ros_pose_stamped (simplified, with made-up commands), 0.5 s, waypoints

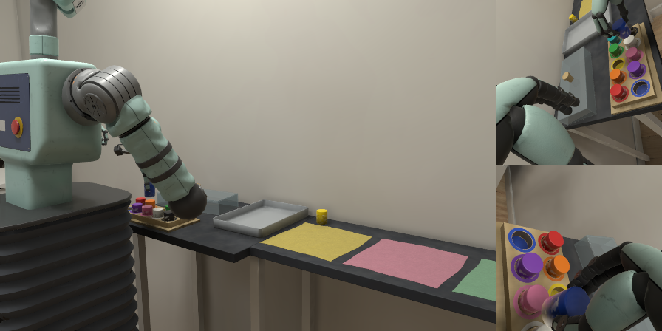R 318 22 120, 0 0 -100, 70 71 0, 26, tips 13 19 104, 17 57 105, 4 58 105. L 301 312 233, 0 0 -100, -58 82 0, 81, tips 13 10 103, 18 -89 104, 3 -90 105. Base. Camera -512 -1113 429, 74 65 -18, 66 -75 -2
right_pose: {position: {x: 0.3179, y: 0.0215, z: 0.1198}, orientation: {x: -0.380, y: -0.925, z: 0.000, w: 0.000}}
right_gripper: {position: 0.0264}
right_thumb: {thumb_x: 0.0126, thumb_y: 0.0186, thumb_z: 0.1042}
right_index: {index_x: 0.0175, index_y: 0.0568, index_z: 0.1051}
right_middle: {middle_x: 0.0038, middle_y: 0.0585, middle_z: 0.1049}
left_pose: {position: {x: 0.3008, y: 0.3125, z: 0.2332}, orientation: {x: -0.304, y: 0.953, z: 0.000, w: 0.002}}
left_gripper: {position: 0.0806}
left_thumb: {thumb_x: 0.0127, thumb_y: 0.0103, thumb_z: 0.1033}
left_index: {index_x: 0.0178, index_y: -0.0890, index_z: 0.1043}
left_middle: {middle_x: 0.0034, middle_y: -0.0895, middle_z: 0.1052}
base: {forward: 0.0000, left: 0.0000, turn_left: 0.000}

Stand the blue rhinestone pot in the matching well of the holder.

right_pose: {position: {x: 0.3205, y: 0.1399, z: 0.1090}, orientation: {x: -0.366, y: -0.930, z: -0.001, w: -0.001}}
right_gripper: {position: 0.0115}
right_thumb: {thumb_x: 0.0137, thumb_y: 0.0314, thumb_z: 0.1012}
right_index: {index_x: 0.0170, index_y: 0.0481, index_z: 0.1026}
right_middle: {middle_x: 0.0032, middle_y: 0.0546, middle_z: 0.1038}
left_pose: {position: {x: 0.3009, y: 0.3125, z: 0.2331}, orientation: {x: -0.304, y: 0.953, z: 0.000, w: 0.002}}
